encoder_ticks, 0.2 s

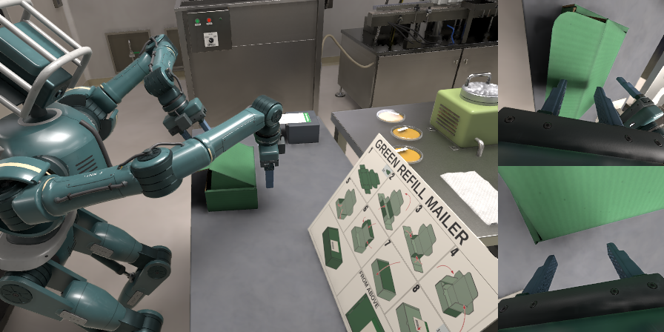R joints 102 7 -94 46 -72 89 -139, 599 -31 86, 1 19 -98, 2 98 19, 82. L joints 121 27 -94 115 92 -83 -2, 427 38 154, 47 -7 -88, 88 0 47, 46. Torso joints 257. Base. Camera 522 -849 648, 2 84 -55, 100 -6 -5
3205,2123,981,2572,1227,3058,471,82,3427,2351,978,3355,3092,1108,2023,46,257,0,0,2048

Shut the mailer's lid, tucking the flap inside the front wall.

3192,2087,978,2570,1219,3037,501,84,3426,2350,978,3354,3093,1107,2022,46,257,0,0,2048
